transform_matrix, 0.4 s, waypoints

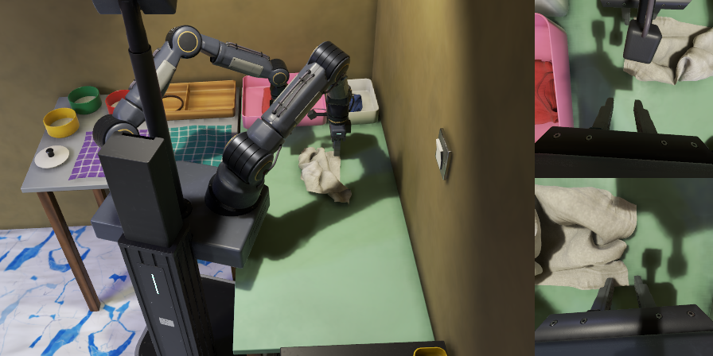R 483 -361 18, -4 1 -100, 95 30 -4, 33. L 456 -199 107, 4 -12 -99, -96 -26 0, 33. Base. Camera -1072 -673 1368, 69 25 -68, 29 -95 -6
right matrix: -0.303 0.952 -0.044 0.483 0.953 0.303 0.010 -0.361 0.023 -0.039 -0.999 0.018; gripper: 0.033
left matrix: 0.261 -0.965 0.036 0.456 -0.958 -0.263 -0.117 -0.199 0.122 -0.004 -0.993 0.107; gripper: 0.033
base: 0.000 0.000 0.000

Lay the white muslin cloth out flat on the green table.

right matrix: -0.303 0.952 -0.043 0.483 0.953 0.303 0.002 -0.360 0.015 -0.040 -0.999 0.010
base: 0.000 0.000 0.001
